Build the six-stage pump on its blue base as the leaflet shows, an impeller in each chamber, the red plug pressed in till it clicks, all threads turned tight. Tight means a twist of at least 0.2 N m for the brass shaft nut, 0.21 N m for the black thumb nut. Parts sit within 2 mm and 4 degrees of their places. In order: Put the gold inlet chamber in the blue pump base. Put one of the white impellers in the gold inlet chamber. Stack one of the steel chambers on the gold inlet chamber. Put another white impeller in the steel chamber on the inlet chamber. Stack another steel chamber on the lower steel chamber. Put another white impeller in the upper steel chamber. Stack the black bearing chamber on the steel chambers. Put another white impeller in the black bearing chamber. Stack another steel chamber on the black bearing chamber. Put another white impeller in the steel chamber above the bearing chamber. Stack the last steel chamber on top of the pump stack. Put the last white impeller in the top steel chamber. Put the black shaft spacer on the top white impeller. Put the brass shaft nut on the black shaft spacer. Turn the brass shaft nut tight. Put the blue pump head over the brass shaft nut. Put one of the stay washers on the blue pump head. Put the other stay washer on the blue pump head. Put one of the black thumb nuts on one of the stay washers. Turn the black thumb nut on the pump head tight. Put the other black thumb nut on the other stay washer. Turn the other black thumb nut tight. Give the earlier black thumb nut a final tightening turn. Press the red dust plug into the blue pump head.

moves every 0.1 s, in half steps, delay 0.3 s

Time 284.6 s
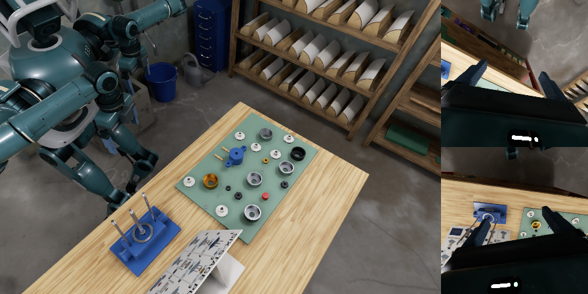C553 R434659381500600500533500594110e380617330 L430669453500600500533500594110e460626522

hold
B500501500
B502503500
B503505499
B505508499
B506512499
B508515499
B510517498
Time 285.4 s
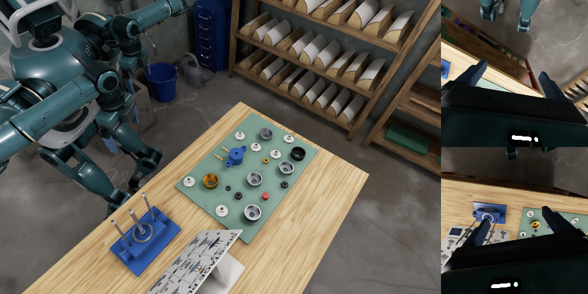C553 R435659382500600500533500594110e381617331 L431668454500600500533500594110e461626523

B512519497
B513522497
B513524497
B515527497
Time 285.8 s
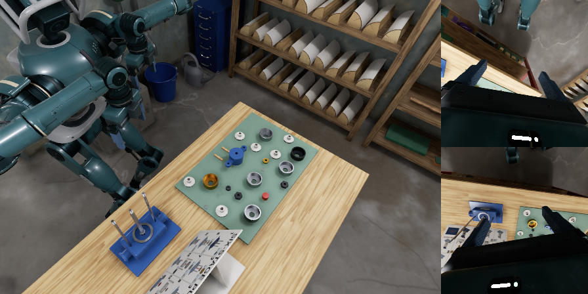C553 R440659387500600500533500594110e387617337 L437668459500600500534500594110e468626528

B516529497
B517530497
B519532497
B520534496
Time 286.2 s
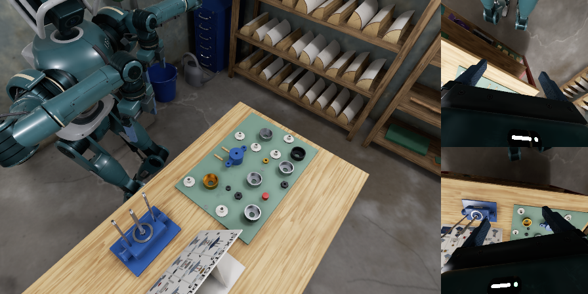C553 R449659394500600500534500594110e396617345 L446668466500600500534500594110e479626536

B520536496
B521537496
B522538496
B522538496
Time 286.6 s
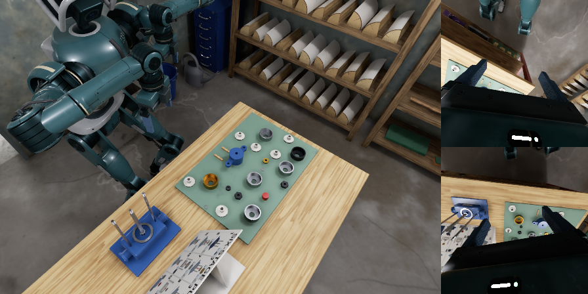C553 R461660404500600500535500594110e407617356 L458669476500600500535500594110e492626545

B522540496
B523540495
B523540495
B523540495
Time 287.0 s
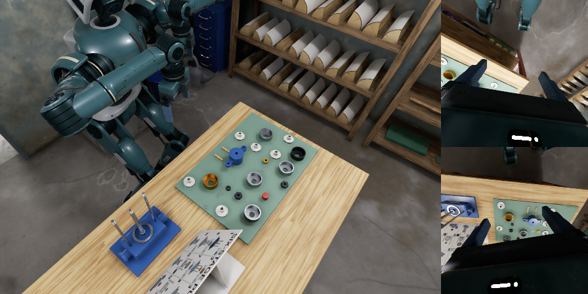C553 R472660414500600500536500593110e417617365 L471669486500600500536500593110e504626553

B523541496
B523541496
B523540496
B523539495
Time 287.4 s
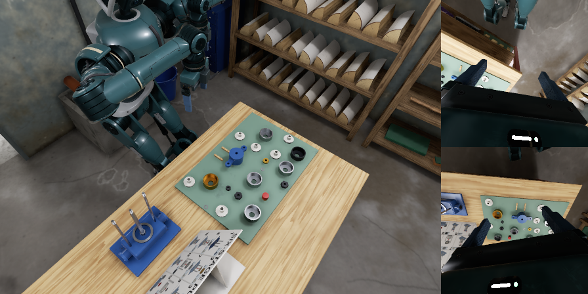C553 R488660426500600500538500593110e434617380 L488668499500600500538500593110e524626567

B522537495
B521537496
B520535497
B519534496
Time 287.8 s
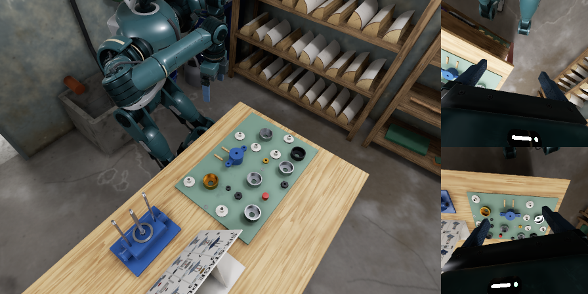C553 R503660438500600500539500592110e448617392 L504669510500600500539500592110e540626578

B518532496
B518531496
B517529497
B515527497
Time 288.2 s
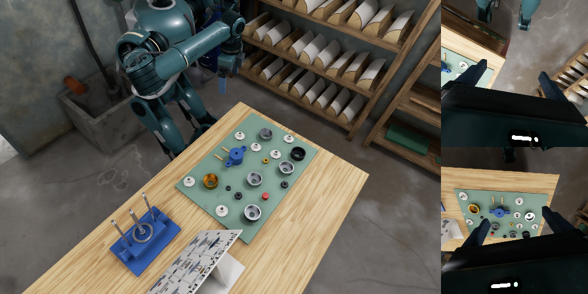C553 R514659447500600500540500592110e457617400 L516669519500600500540500592110e551626585

B513524498
B512522498
B511519498
B510517498
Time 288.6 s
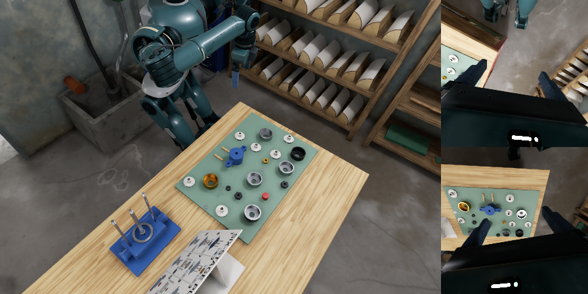C553 R526660455500600500541500591110e469617410 L528669528500600500541500591110e565626594

B508514498
B506511498
B505509499
B504506500
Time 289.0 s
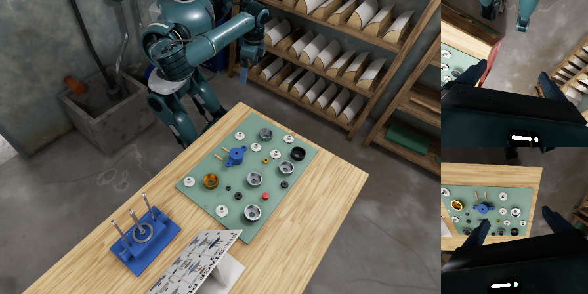C553 R532660460500600500541500591110e474617414 L535669532500600500541500591110e571626598

hold
hold
hold
hold
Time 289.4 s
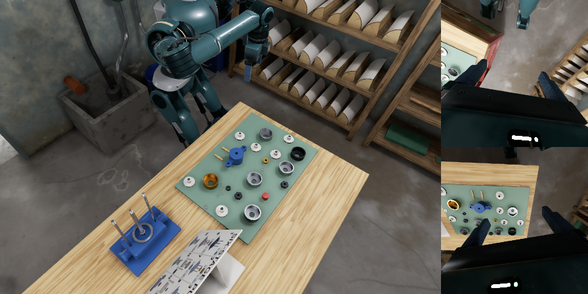C553 R536659462500600500542500591110e478617417 L539669535500600500542500591110e575626600

hold
R492508488501514504464
R482516471505532507500
R470528450510556512500
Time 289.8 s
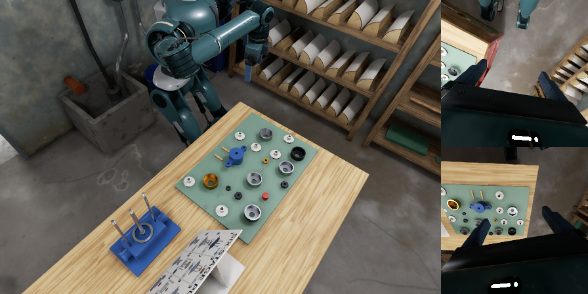C553 R536659462500600500541500591110e478617417 L539669535500600500542500591110e575626600

R459538436515576516500
R456544429519584516500e423546469
R456542429520586513500e415546475
R458542429521588509500e410554480
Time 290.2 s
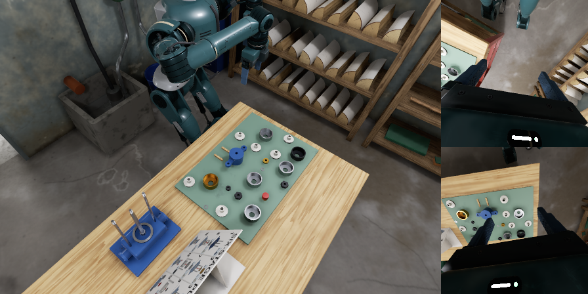C553 R532663457495600504561500579087e473620414 L539669535500600500542500591110e575626600

R461542428523588507500e403560487
R463544426524588503500e398562496
R465542425523588497500
R466542423522586493500
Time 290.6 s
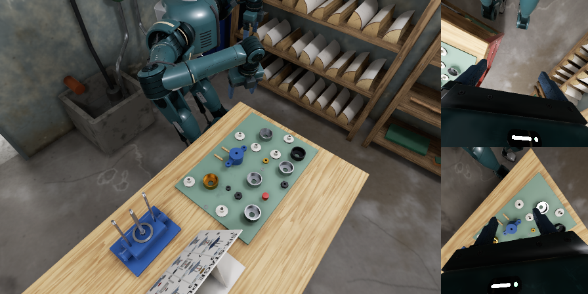C553 R523672442494597523596499527074e455631408 L539668535500600499542500591110e575626600

R466542421523586491500
R469542419521588486500
R469540417518588483500
R468540415515588481500e409566558
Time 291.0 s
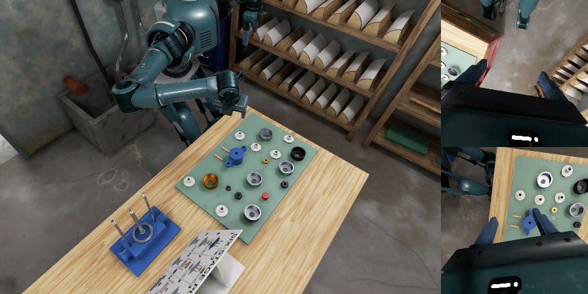C553 R515682424520590538589500455074e428648411 L539668535500600499542500591110e575626600

R466540411511588480500e421564562
R467540409507586477500e430558566
R465542408503586476500e438544566
R464550414499580477500e449536563
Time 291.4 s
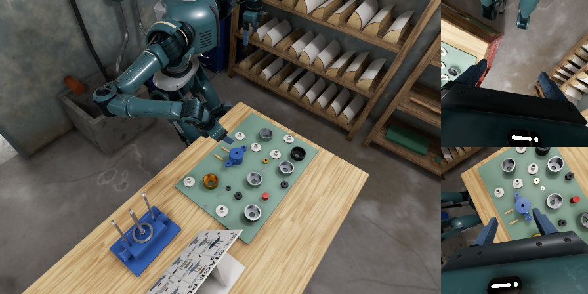C553 R509690408549582529550500414074e413658419 L539669535500600500542500591110e575626600

R465554425498570481500e462526551
R480548453496544489500e479516530
R492538480497518495500
R499522494498506500500
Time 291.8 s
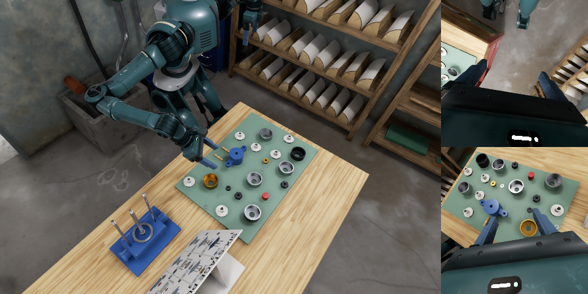C553 R501700389570571493490500401074e400669433 L539669535500600500542500591110e575626600

R498512498
hold
hold
hold
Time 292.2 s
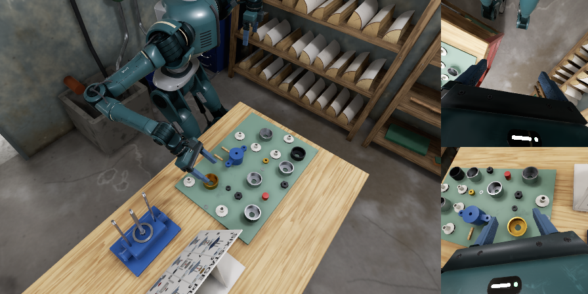C553 R498708382571567477469500405074e397671437 L539669535500600500542500591110e575626600

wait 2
R502512502500498500500
R503530505500496500500
R503552505500494500500
R503564507500492500500e507512497
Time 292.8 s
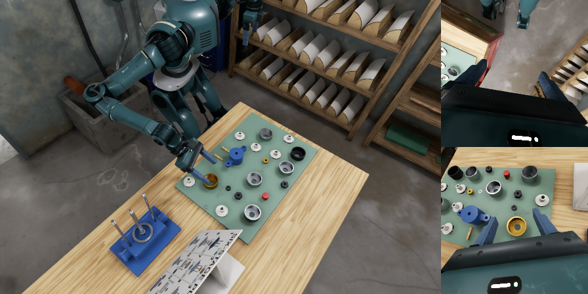C553 R498709383571567477470500405074e397671436 L539668535500600500542500591110e575626600

R503562505e509516498
R502550502500498500500e507512497
R500538502e505506497
R498528500
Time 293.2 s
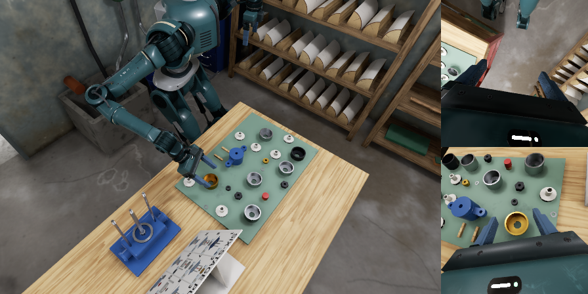C553 R499720384572567481474500403074e398672436 L539669535500600500542500591110e575626600

R500516500
R500508500500500500460
R500502500500500500460
R500500500500500500460
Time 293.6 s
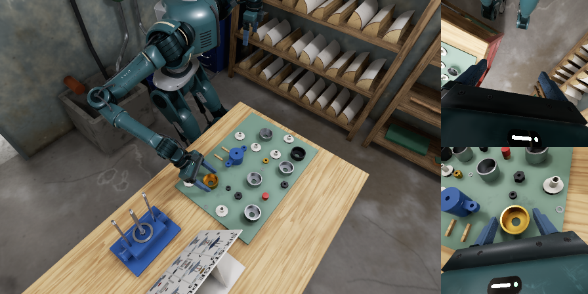C553 R499728384572567481474500403074e399674435 L539668535500600500542500591110e575626600

R500500500500500500460
R500500500500500500490
R500500500500500500490
R500500500500500500490
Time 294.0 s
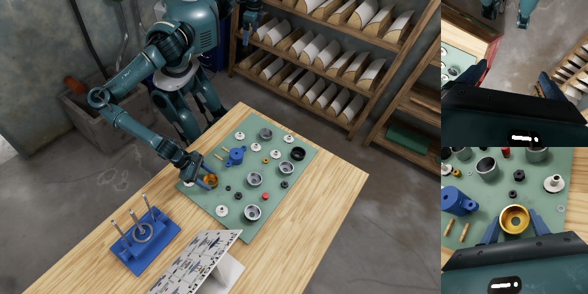C553 R499728384572567481474500403058e399674435 L539669535500600500542500591110e575626600

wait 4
R500486500
R500466500
R500436500e493490505
R496412499e490492508
R474400490500506500500e481494520
R449402479500514500500e475494529
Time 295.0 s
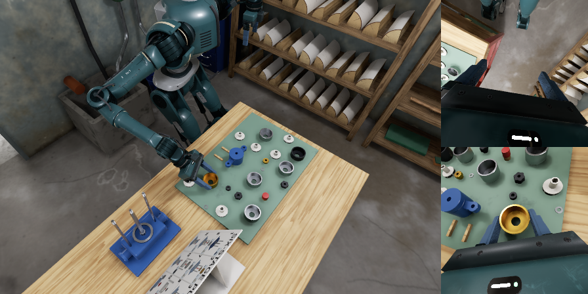C553 R499723384572567481474500403058e398672436 L539669535500600500542500591110e575626600

R427410469500520500500e474498535
R414416463500522498500e475500538
R408420461500524498500e478498534
R406422461500524500500e479494530
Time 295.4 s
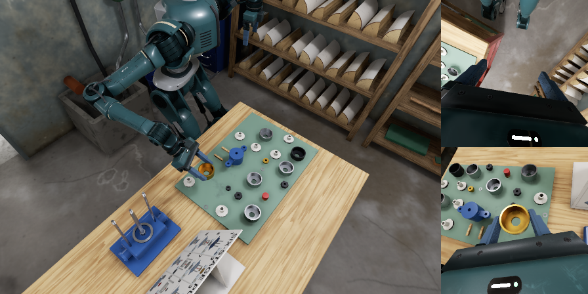C553 R494705382570567477470500405058e395671439 L539668535500600500542500591110e575626600

R407424459500524500500e485492519
R406426455500524500500e489488512
R405432448500522500500e496486501
R404442442500520500500e499484494
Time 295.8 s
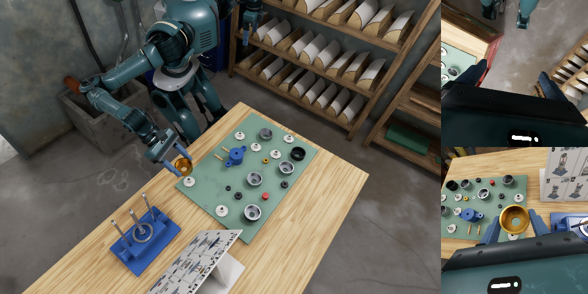C553 R472686373565567465452500412058e389670447 L539669535500600500542500591110e575626600

R407452430500516500500e506482481
R410464425500512500500e513480468
R415476420
R425488422498504500500
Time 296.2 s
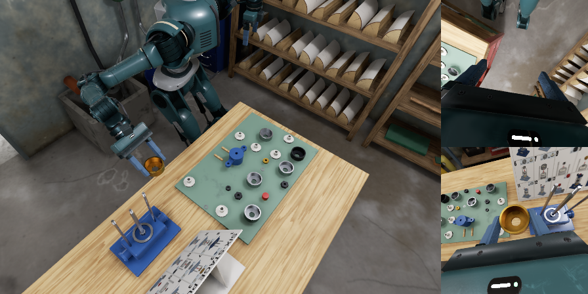C553 R454674363559567456440500420058e389667447 L539668535500600500542500591110e575626600

R447496441
R467500462
R484500480
hold
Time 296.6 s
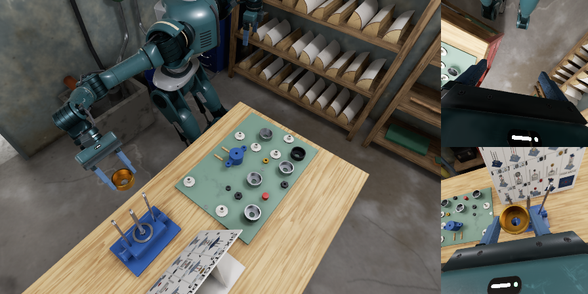C553 R437668347557567453436500423058e392663440 L539669535500600500542500591110e575626600

R498500498
hold
hold
hold
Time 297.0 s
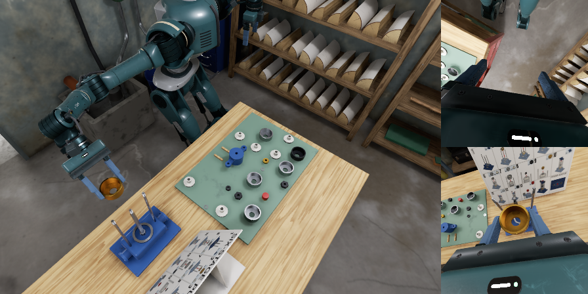C553 R432668342557567452436500423058e394661437 L539669535500600500542500591110e575626600

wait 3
R510498490
R526498477
R546500459500498500500e531488462
R556506449500498500500e541488452
R551528456500498500500e535496463
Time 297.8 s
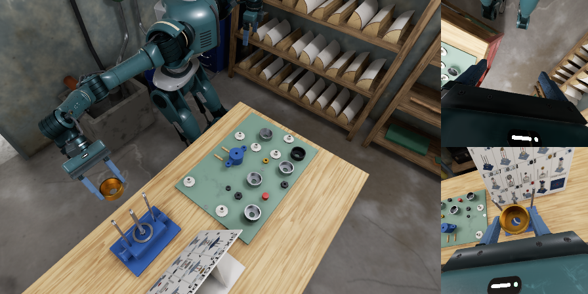C553 R433668341557567452436500423058e395661436 L538668535500600500542500591110e575626600

R533554470
R514578485
R503592495
R498596500
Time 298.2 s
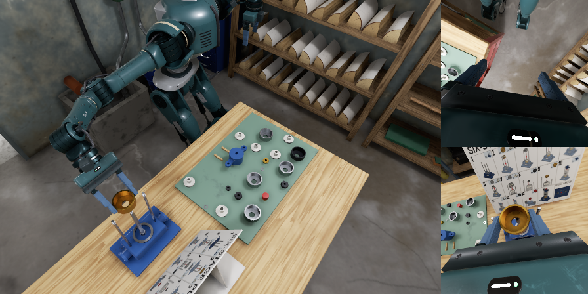C553 R443671332557567454437500422058e402658427 L539669535500600500542500591110e575626600

R498594502e498532510
R498592502e503536505
R498588502
R498566502
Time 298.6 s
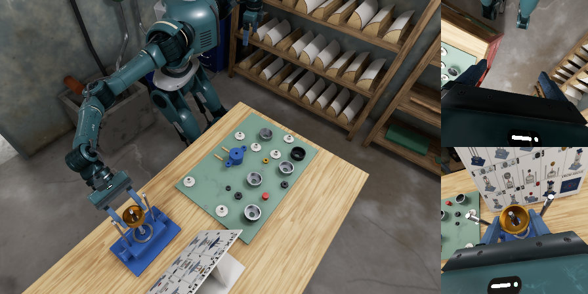C553 R445692330558567453437500422058e402664429 L539669535500600500542500591110e575626600

R498542502
R500520500
R500508500
hold
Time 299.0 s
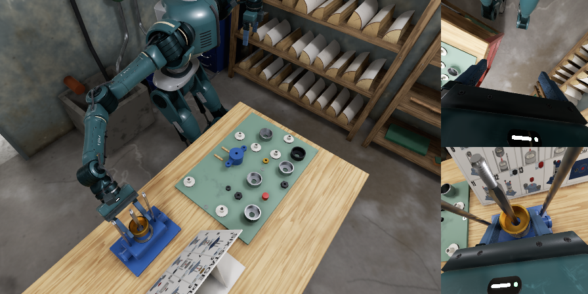C553 R445708330558567453437500422058e402669430 L539668535500600500542500591110e575626600

hold
hold
hold
hold
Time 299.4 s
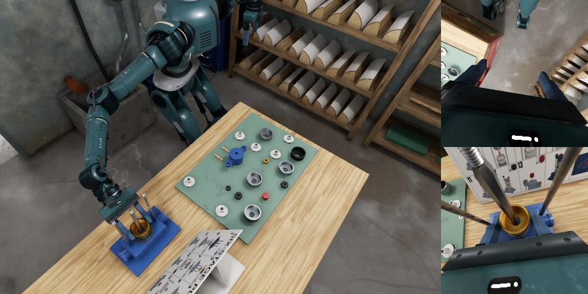C553 R445710330558567453437500422058e403669430 L539669535500600500542500591110e575626600

R500506502
R500516502
R500520502
R500518500
R500516500
R500512500
R500508502
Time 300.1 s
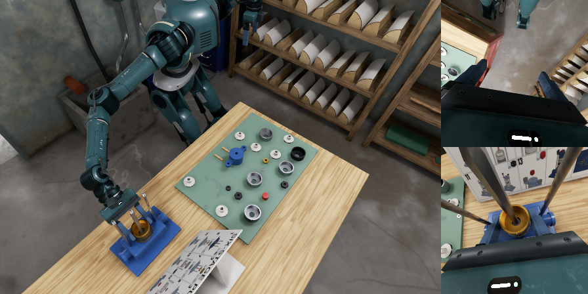C553 R445713330558567453437500422058e403670430 L539669535500600500542500591110e575626600

hold
R500502500
hold
hold
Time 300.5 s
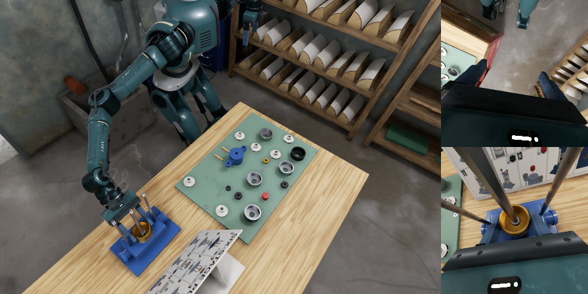C553 R445716330558567453437500422058e403671430 L539669535500600500542500591110e575626600

R500502500500500500510
R500502500500500500509
hold
hold
hold
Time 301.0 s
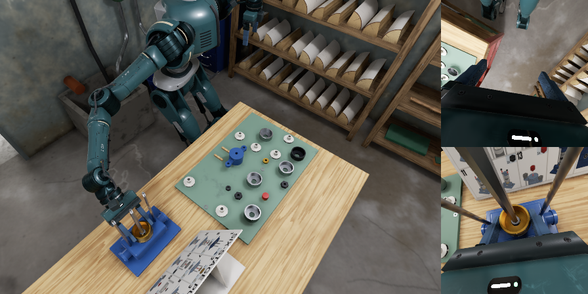C553 R445716330557567453437500422067e403671430 L539669535500600500542500591110e575626600

hold
R490488508
R478474518
R462452535
R455438554e453496553
R483446576
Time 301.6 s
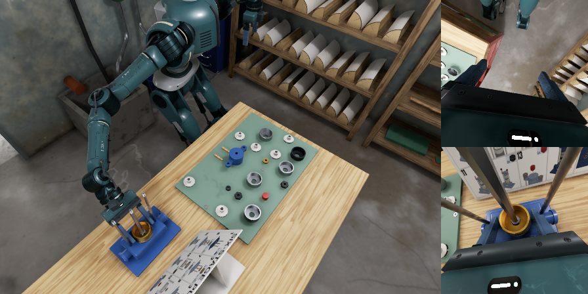C553 R444715331558567453437500422067e403671430 L539669535500600500542500591110e575626600

R522464595500498500500
R560486601500492500500
R580502600500486498463e474504552
R585516588500474498500e490514528
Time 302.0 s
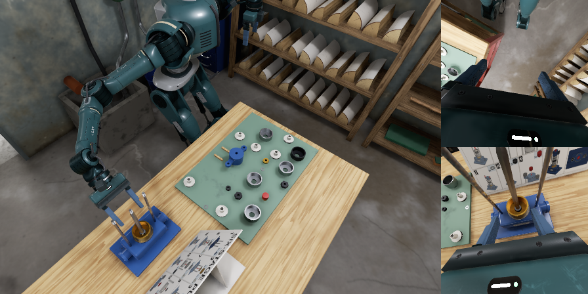C553 R437704342557567453437500423067e393669441 L539668535500600500542500591110e575626600

R583524580500460500500e503520507
R582532573502448500500e513522488
R585534570502440498500e520522474
R581536567500436498500e527520461
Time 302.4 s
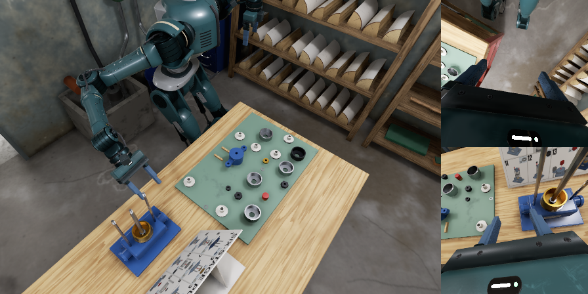C553 R454704364563567461448499415053e387670453 L539669535500600500542500591110e575626600

R576536564500436500500e528514457
R557528549500450500500e525506462
R536518533502468500500e518502473
R517508518502484500500
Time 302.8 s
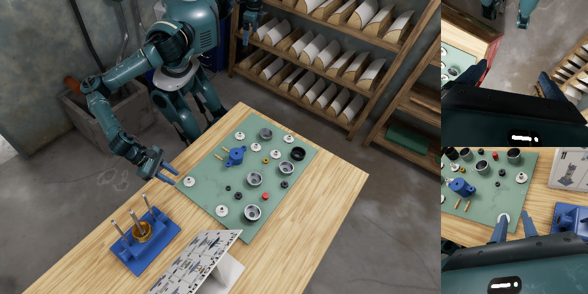C553 R471711379574567492489499401030e392674446 L539669535500600500542500591110e575626600

R507504508500494500500
hold
hold
hold
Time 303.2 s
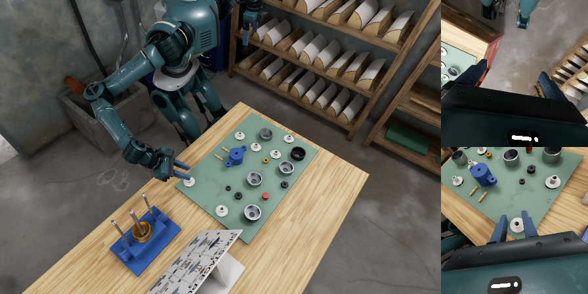C553 R478715385574567508510500401030e394674442 L539669535500600500542500591110e575626600

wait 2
R500512500
R502528500500502500500
R502542500500504500500
R500548500
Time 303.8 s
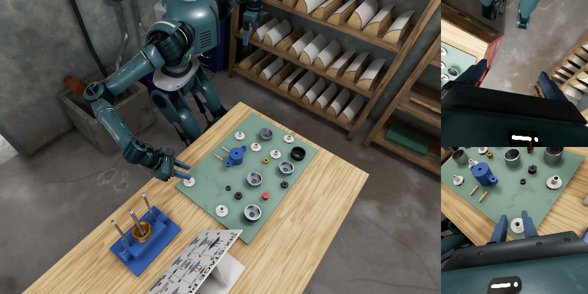C553 R478716385574567508511500401030e394675442 L539669535500600500542500591110e575626600

R498542500500502500500
R500530500e503514505
R500518500e503512503
R500508500500500500497
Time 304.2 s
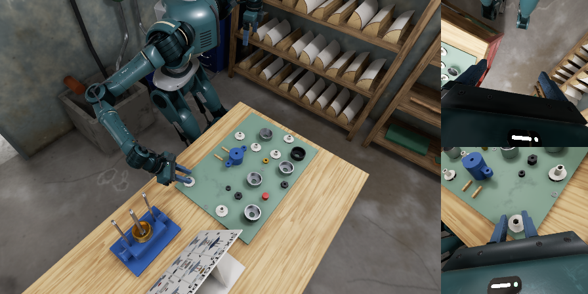C553 R478725385574567506509500400030e395677443 L539669535500600500542500591110e575626600

hold
R500500500500500500497
hold
R500500500500500500497
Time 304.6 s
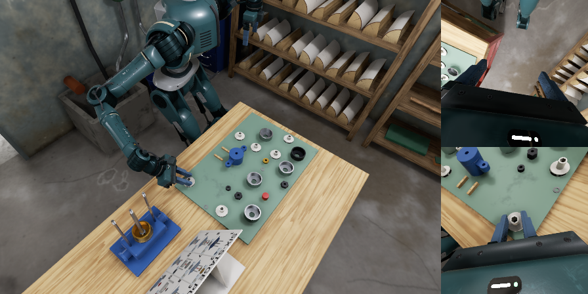C553 R478727386574567506509500400027e395678443 L539668535500600500542500591110e575626600

hold
R500500500500500500497
hold
R500500500500500500497
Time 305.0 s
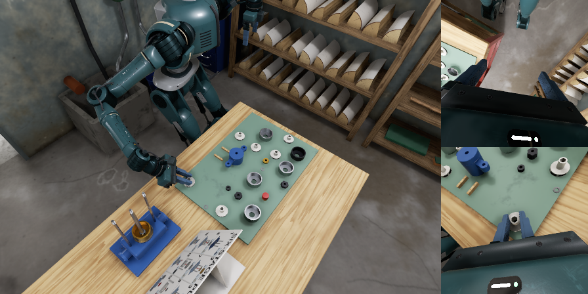C553 R478727386574567506509500400021e395678443 L539668535500600500542500591110e575626600

hold
hold
hold
R500484500
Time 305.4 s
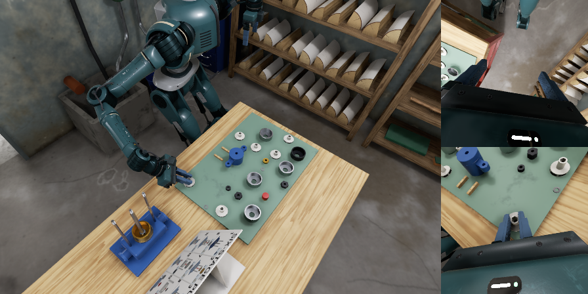C553 R478727386574567506509500400017e395678443 L539669535500600500542500591110e575626600

R500466500
R500438500
R497414497502504500500e489478502
R483398486500516500500e486478509
R465392472500528500500e480476518
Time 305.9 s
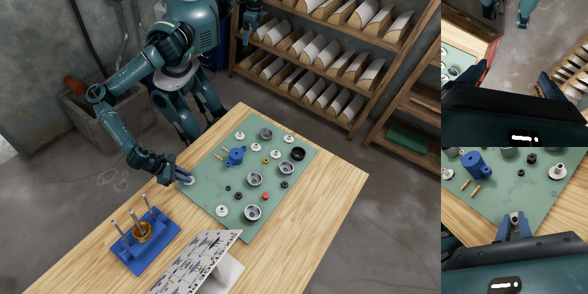C553 R478720385574567506508500400017e394675443 L539669535500600500542500591110e575626600

R447396460500540500500e476472523
R439402450500548500500e478474524
R434404445500550500500e481474520
R431408442500550498500e487472512
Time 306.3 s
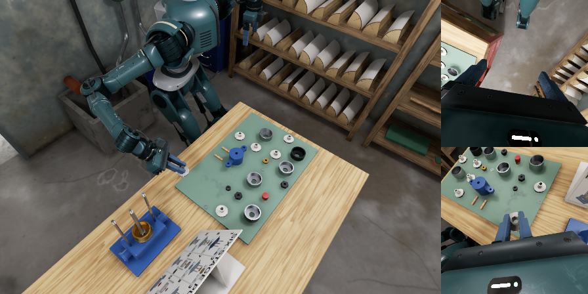C553 R471698380573567492489500401017e390670446 L539669535500600500542500591110e575626600

R426416437500546498500e491468502
R423426430500540500500e498470491
R419440421500532500500e507474477
R420456417500524500500e513474470
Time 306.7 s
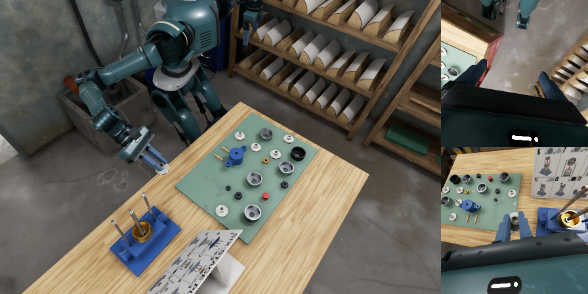C553 R459680369567567469458500409017e387666449 L539668535500600500542500591110e575626600

R423472413498516500500e521480460
R432484419498510502500
R452494440
R470500461
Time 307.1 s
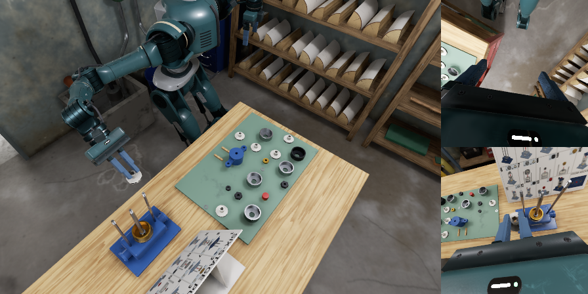C553 R439668350559567455439500421017e390658442 L539668535500600500542500591110e575626600

R486500480500500500500
R495500493
hold
hold
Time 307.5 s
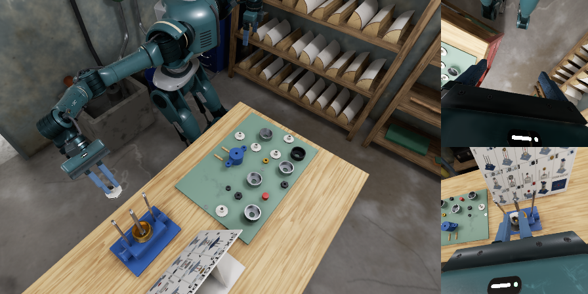C553 R432667341558567454437500422017e393656437 L539669535500600500542500591110e575626600

hold
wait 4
R513500488
R528502475500498500500
R550504460500496500500
